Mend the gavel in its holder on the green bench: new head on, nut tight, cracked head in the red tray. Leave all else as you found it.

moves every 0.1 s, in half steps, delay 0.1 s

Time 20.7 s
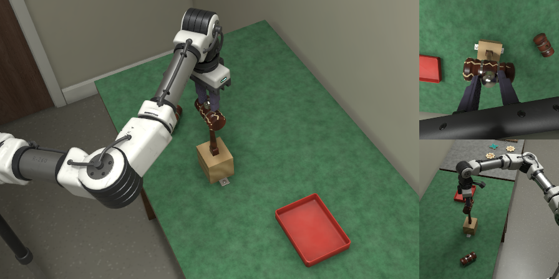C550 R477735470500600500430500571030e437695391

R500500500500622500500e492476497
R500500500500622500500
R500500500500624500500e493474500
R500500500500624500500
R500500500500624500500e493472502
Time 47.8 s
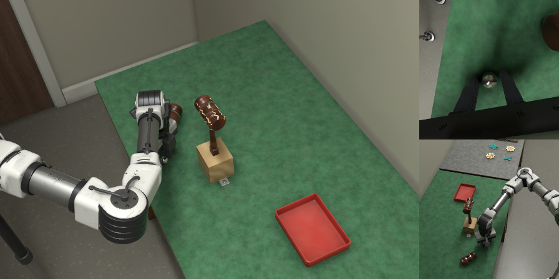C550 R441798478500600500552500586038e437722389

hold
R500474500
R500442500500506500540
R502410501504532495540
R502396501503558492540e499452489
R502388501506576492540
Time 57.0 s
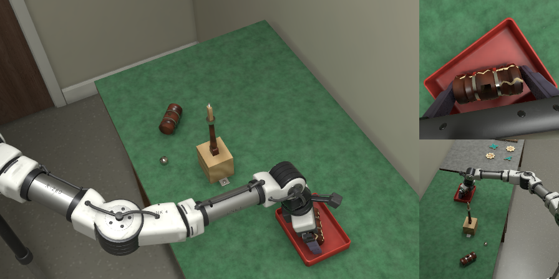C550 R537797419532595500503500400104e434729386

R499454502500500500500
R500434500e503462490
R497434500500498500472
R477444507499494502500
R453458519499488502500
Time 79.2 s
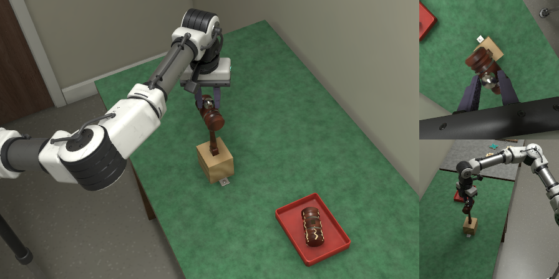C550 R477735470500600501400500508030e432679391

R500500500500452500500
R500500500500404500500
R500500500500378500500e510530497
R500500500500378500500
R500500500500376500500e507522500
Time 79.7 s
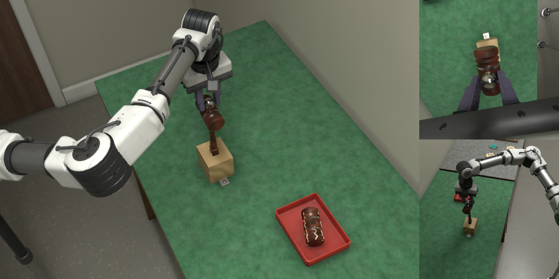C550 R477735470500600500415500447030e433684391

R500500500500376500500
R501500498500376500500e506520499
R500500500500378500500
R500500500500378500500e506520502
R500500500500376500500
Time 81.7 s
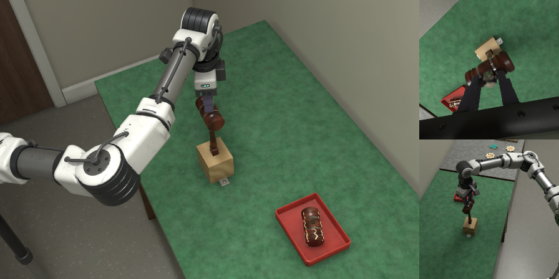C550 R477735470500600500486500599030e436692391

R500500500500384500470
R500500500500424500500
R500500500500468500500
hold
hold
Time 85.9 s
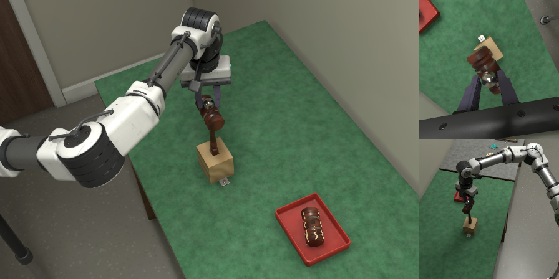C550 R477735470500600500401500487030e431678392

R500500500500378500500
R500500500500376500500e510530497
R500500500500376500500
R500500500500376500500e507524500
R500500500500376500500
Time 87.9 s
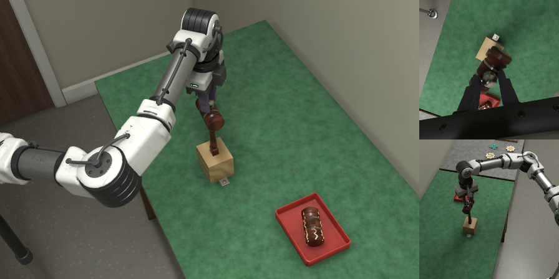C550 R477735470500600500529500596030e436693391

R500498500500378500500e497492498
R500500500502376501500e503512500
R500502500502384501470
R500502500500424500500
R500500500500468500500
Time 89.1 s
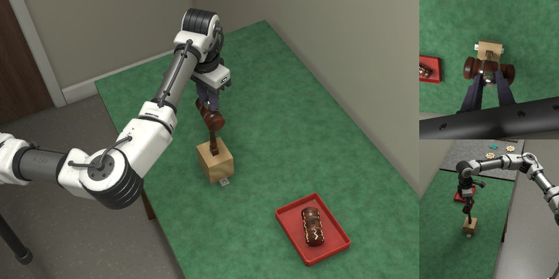C550 R477735470500600500430500571023e437695391

R500500500500622500500e494478498
R500500500500622500500
R500500500500624500500e493474500
R500500500500624500500
R501500498500624500500e493474500
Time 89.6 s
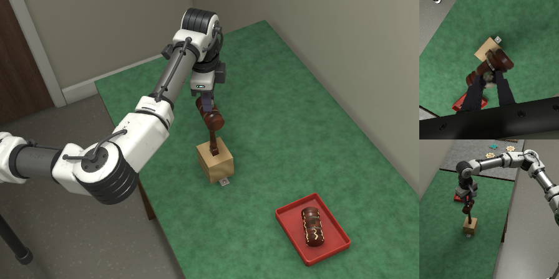C550 R477735470500600500526500597023e435690391

R501500498500624500500
R500500500500624500500e492470501
R500500500498622499500
R500500500497622500500e491468505
R500500500500624500500
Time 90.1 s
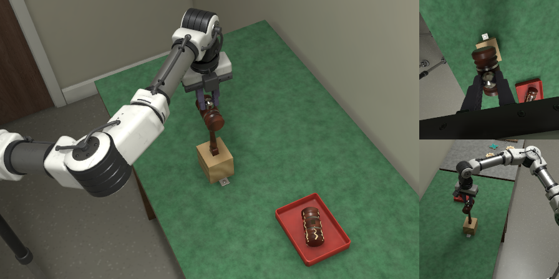C550 R477735470500600500597500524023e434684391

R500500500500624500500e497494500
R500500500500624500500
R500500500500624500500e502502501
R500498500500624500500e503504502
R500498500500622500500
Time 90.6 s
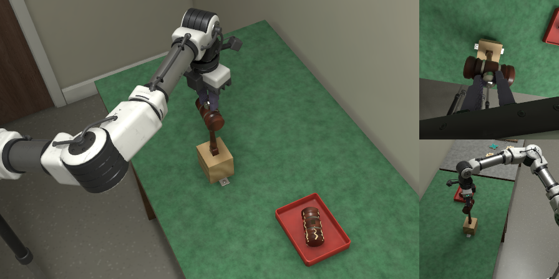C550 R477735470500600500567500425023e433681391

R500500500500622500500e500500500
R498500499500624500500
R498500499500624500500
R500500500499624502500e502502501
R500500500499624502500
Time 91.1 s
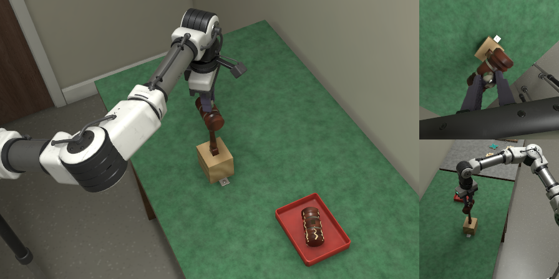C550 R477735470500600500467501406023e432680391

R500498500499624502500e500498503
R498500499500624500500e503506500
R498500499500624500500
R500500500500616500510
R500498500499576502507
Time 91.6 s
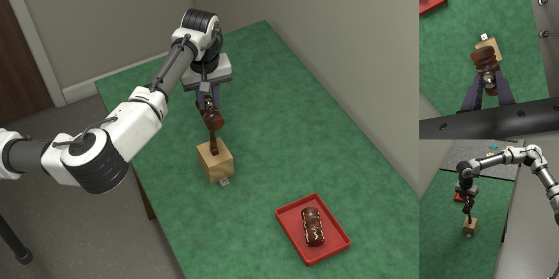C550 R477735470500600501401501484023e433681391

hold
hold
R500500500500500500500
hold
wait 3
R500500500500452500500e503508500
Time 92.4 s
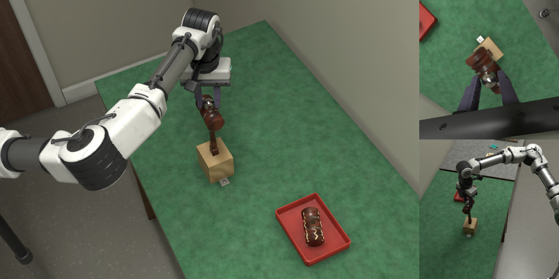C550 R477735470500600500400500508030e432680391

R500500500500404500500
R500502500500378500500e508528496
R500502500500378500500
R500500500500376500500e508526499
R500500500500376500500
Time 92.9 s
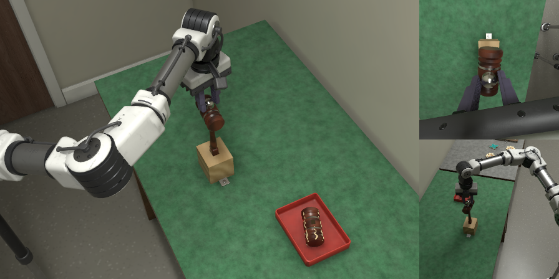C550 R477735470500600500428500431030e434685391

R500500500500376500500e507522500
R500500500500376500500
R500500500500378500500e506520502
R500500500500378500500
R500500500499376502500e506518505
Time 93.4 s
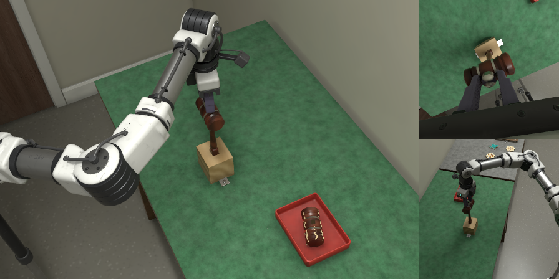C550 R477735470500600500526500404030e436691391

R500500500499376502500e505514504
R500500500500376500500e497488500
R500500500502376501500e495488496
R500500500500378500500
R500500500500378500500e504516501
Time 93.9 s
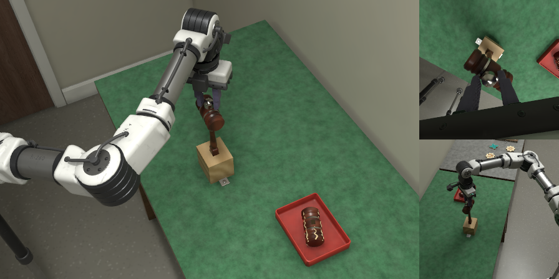C550 R477735470500600500598500478030e436692391

R500502500500376500500e498494499
R500500500500376500500e496484499
R500500500500376500500
R500500500502376501500e503514500
R500500500502376501500e498494499
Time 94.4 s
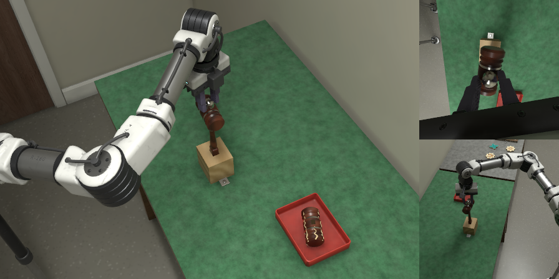C550 R477735470500600500566500575030e436693391

R500498500500378500500e496482499
R500498500500378500500
R500500500500376500500e503514500
R500502500500376500500
R500500500500384500470e503514500
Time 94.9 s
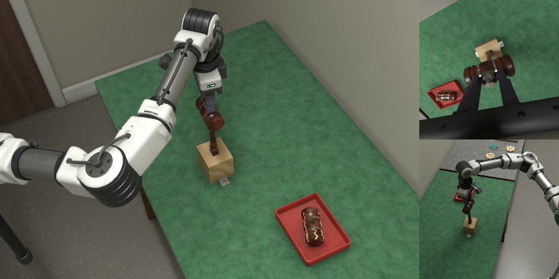C550 R477735470500600500465500594030e436694391

R500500500502424501500
R500500500
hold
hold
hold
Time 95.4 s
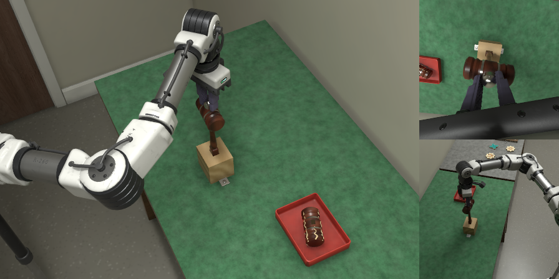C550 R477735470500600500429500570023e437696391

R500500500500500500500
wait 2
R500500500500548500500e497490498
R500500500498596499500
R500500500498622499500e494478498
R500500500498622499500
R501500498498622499500e494478498
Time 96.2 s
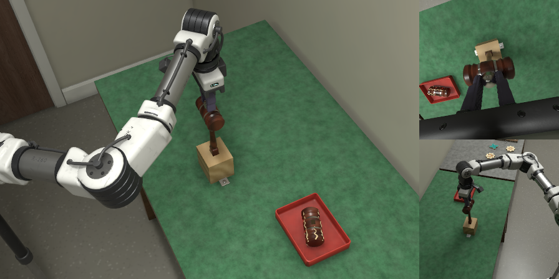C550 R477735470500600500473500596023e436694391

R501500498498624499500
R501500498498624499500e493474500
R500500500500624500500
R500500500499624502500e492472501
R500500500499624502500
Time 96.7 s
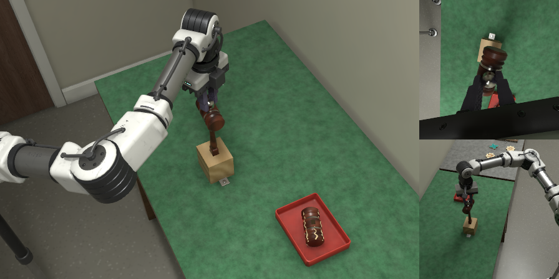C550 R477735470500600501572499570023e435688390

R500500500499624502500e492470504
R498500499499622502500
R498500499500622500500e490470503
R498500499500624500500e499492502
R500500500499624502500
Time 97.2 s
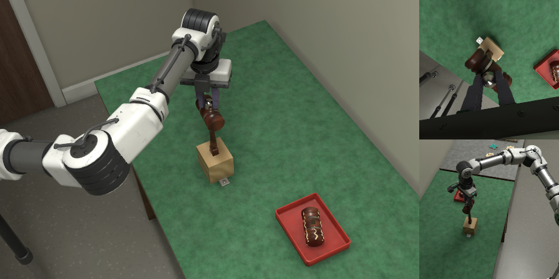C550 R477735470500600501596500471023e433682391

R500500500499624502500
R500500500499624502500e502502504
R500500500500624500500
R500500500500622500500
R500500500500622500500e500500500
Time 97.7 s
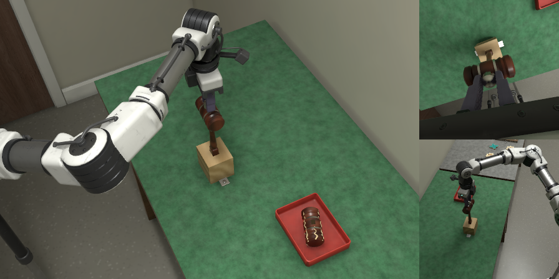C550 R477735470500600500519500402023e433681391

R500500500498624499500
R500500500498624499500e503506500
R500500500500624500500
R500500500500624500500
R500500500500624500500
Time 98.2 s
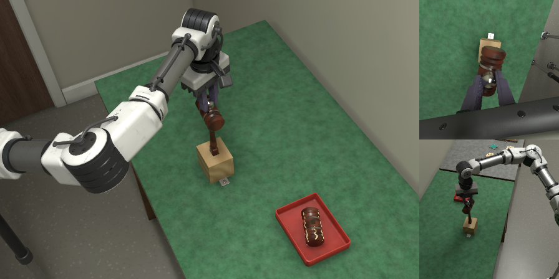C550 R477735470500600500423500436023e433681391

R499500502500616500510
R500500500500576500508
hold
R500500500
R500500500500500500500
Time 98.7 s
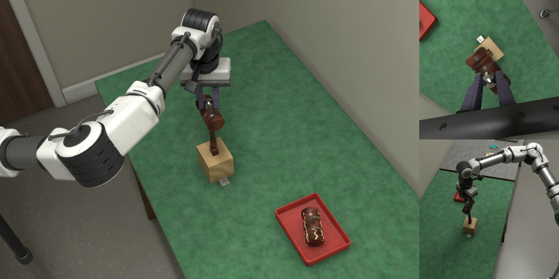C550 R477735470500600500400500507030e431678392

hold
hold
hold
R500500500500452500500e503508500
R500500500500404500500
R500500500500378500500e509530495
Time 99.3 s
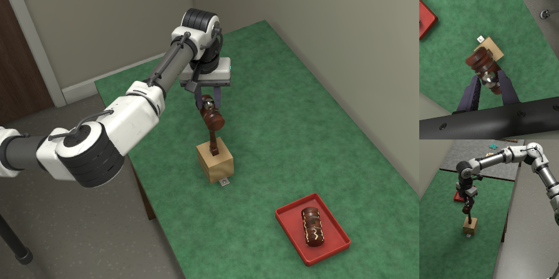C550 R477735470500600500400500498031e432678391

R500500500500378500500
R500500500500376500500e508524499
R500500500500376500500
R500500500500376500500e509524502
R500500500500378500500
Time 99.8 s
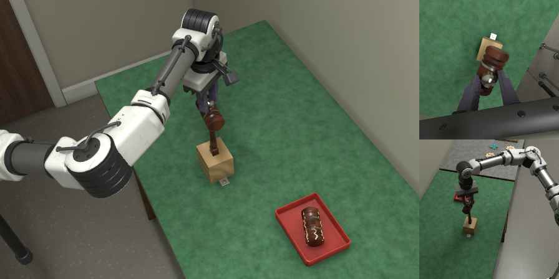C550 R477735470500600500454500411031e434685391

R500500500500378500500e507522500
R500500500500376500500
R500500500500376500500e506520502
R500502500500376500500
R500500500500376500500e505514504
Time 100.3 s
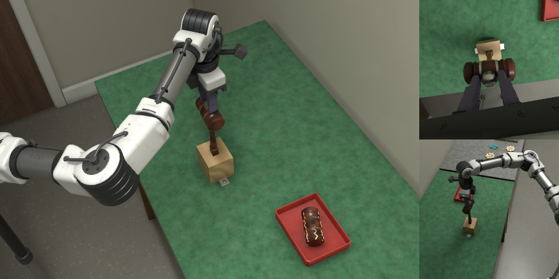C550 R477735470500600501556500417031e436692391

R500500500500376500500e500494503
R500500500500378500500e497486500
R498500499500378500500e498496499
R500500500500376500500
R500500500500376500500e503508502
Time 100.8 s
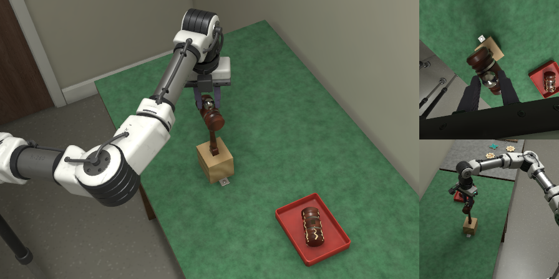C550 R477735470500600500600500509031e436692391

R500500500500376500500e497488500
R500500500500378500500e495488496
R500500500500378500500
R500500500500376500500e504516501
R500500500500376500500e497490498
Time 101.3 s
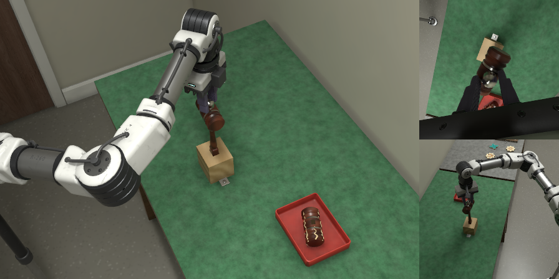C550 R477735470500600500539500592031e436693391

R500500500500376500500e495486496
R500500500502376501500e500500500
R500502500502384501469
R501500498500424500500
R500500500
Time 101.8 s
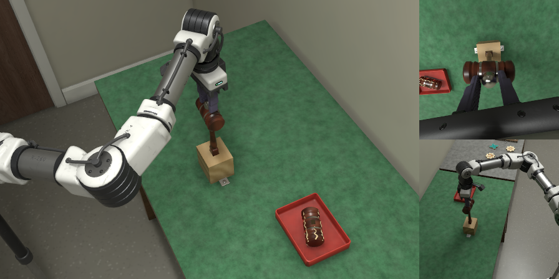C550 R477736470500600500439500579031e436694391

hold
hold
hold
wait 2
R500500500500548500500e495488496
R500500500500596500500
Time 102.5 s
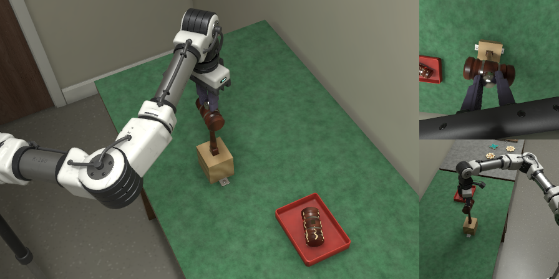C550 R477735470500600500429500570023e437695391

R500500500500620500500e494478498
R500500500500622500500
R500500500500624500500e492476497
R500500500500624500500
R500500500500624500500e493472502
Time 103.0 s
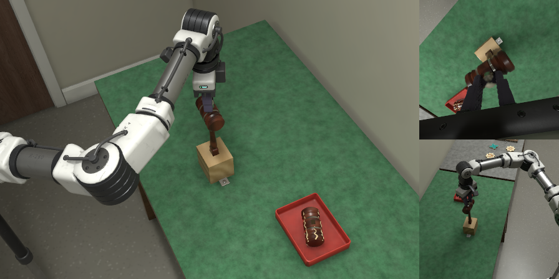C550 R477735470500600500515500599023e435690391

R500500500498624499500
R500500500498624499500e490470500
R500500500500622500500
R501500498500624500500e490470503
R500500500500624500500
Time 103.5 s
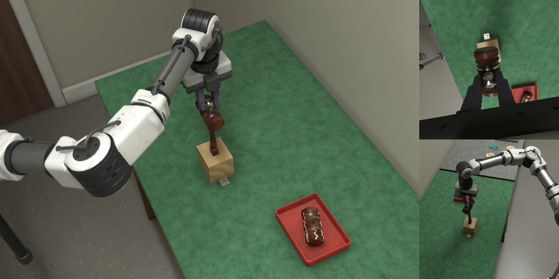C550 R477736470500600500594500534023e433684391

R500500500498624499500e499496502
R500500500497622500500
R500500500499622502500e503506500
R500500500500624500500
R500500500500624500500
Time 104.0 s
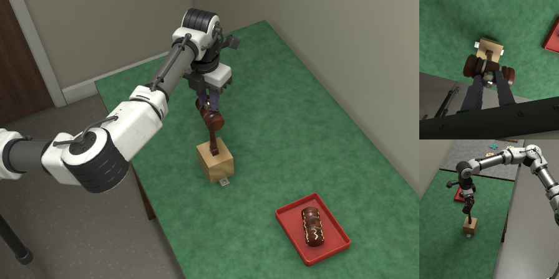C550 R477736470500600500575500433023e433682391

R500500500500624500500e500502500
R500500500500624500500
R500500500498624499500
R500500500498624499500e502502501
R498500499500624500500
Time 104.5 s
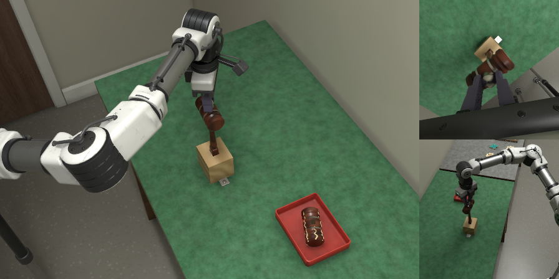C550 R477736470500600500477500403023e432680391

R498500499500622500500e503506500
R500500500500622500500e503508500
R500500500499624502500
R500500500499616502510e495484504
R500500500500576500507
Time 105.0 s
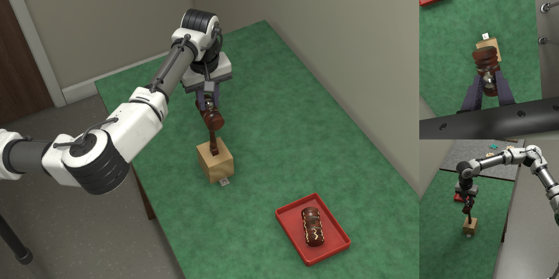C550 R477736470500600500403500474023e433682391

R498500499500532500500
R500500500
hold
hold
hold
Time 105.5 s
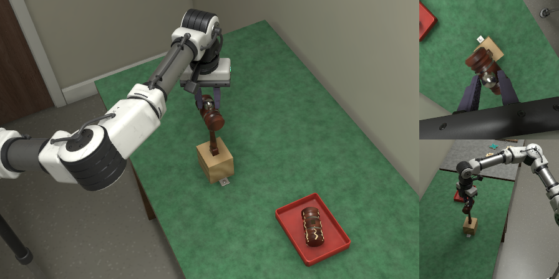C550 R477736470500600500400500508030e432679391

hold
R500500500500450500500e504512498
R500500500500400500500
R500500500500374500500e510528497
R500502500500372500500
R498500499500372500500e508526499
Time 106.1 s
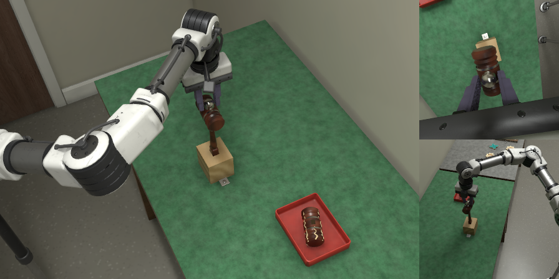C550 R477736470500600500411500455030e433683391

R500500500500372500500
R500500500499372502500e506522499
R500502500500370500500
R500500500500370500500e506520502
R500500500500372500500
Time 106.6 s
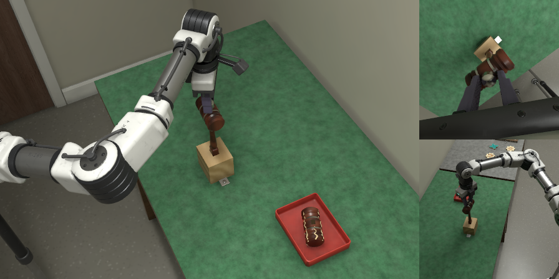C550 R477736470500600500501500400030e435690391

R501500498500372500500e506516505
R500502500500372500500e503512500
R500500500500372500500e497486500
R500500500500372500500e499490502
R500498500500372500500
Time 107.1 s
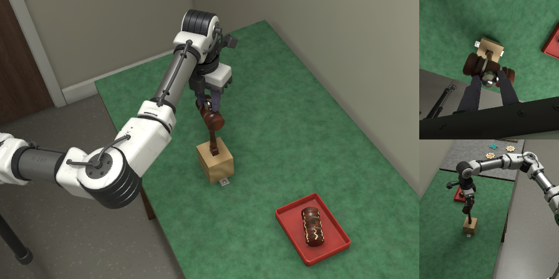C550 R477736470500600500591500457030e436693391

R500500500500370500500e504518501
R500500500500370500500e497488500
R500500500500372500500e496484499
R500500500500372500500e500500500
R500502500500372500500
